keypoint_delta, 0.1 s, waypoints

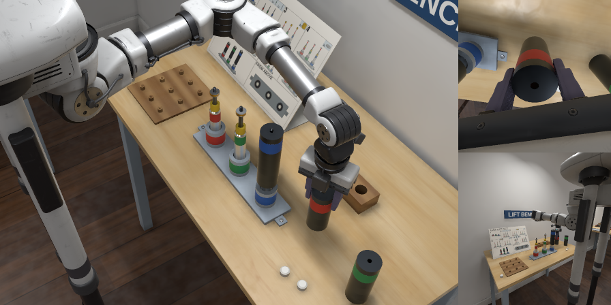R 205 935 689, 0 100 0, 84 0 -54, 50. Base. Camera 1074, 0 75 66, 100 0 0

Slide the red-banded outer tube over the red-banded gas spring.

R486445552508500496491500506 B501499500
